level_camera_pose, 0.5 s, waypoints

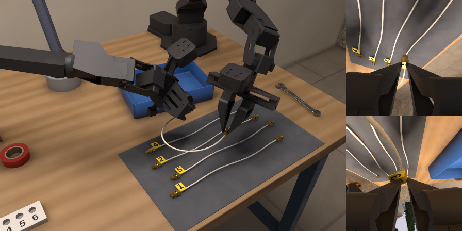R 46 459 592, 62 67 40, -52 -3 85, 9. L 120 466 519, -30 89 -35, 83 6 -56, 10. Camera 1363, 1 64 77, 100 -1 0
R511615398562567540448497585009 L530616380470589465583506444010

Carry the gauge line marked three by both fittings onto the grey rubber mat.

R514624384565567537451500587006 L534626367472588462585504447006
